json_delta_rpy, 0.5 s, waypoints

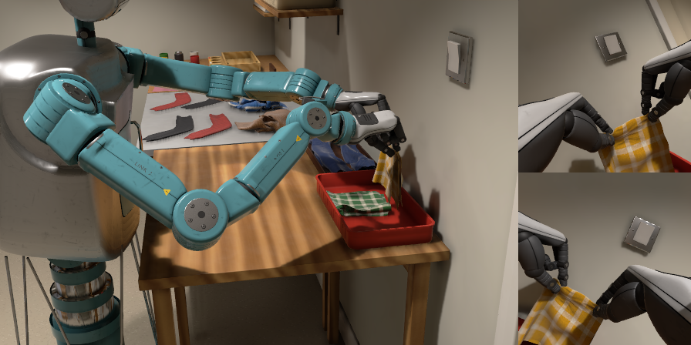R 713 -124 202, 53 35 -77, 84 -9 53, 0, tips 15 38 126, 18 52 126, 7 45 64. L 723 -34 202, 44 -46 -78, -84 9 -53, 0, tips 12 -37 125, 17 -51 126, 7 -45 64. Base. Camera 368 -1234 603, 5 93 -37, 100 -7 -3

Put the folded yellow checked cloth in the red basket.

{"right": {"position": {"x": 43.4, "y": -19.1, "z": -35.4}, "rotation": {"roll": -0.4, "pitch": -2.9, "yaw": -0.2}, "thumb": {"thumb_x": 0.6, "thumb_y": 11.9, "thumb_z": -3.5}, "index": {"index_x": 0.9, "index_y": -9.5, "index_z": -3.0}, "middle": {"middle_x": 0.1, "middle_y": -0.8, "middle_z": -0.3}}, "left": {"position": {"x": 43.1, "y": -18.7, "z": -35.6}, "rotation": {"roll": -0.5, "pitch": -2.9, "yaw": 0.1}, "thumb": {"thumb_x": 3.5, "thumb_y": -9.7, "thumb_z": -2.8}, "index": {"index_x": 1.8, "index_y": 10.0, "index_z": -3.8}, "middle": {"middle_x": 0.0, "middle_y": 0.0, "middle_z": 0.1}}, "base": {"forward": 0.1, "left": 0.1, "turn_left": 0.0}}
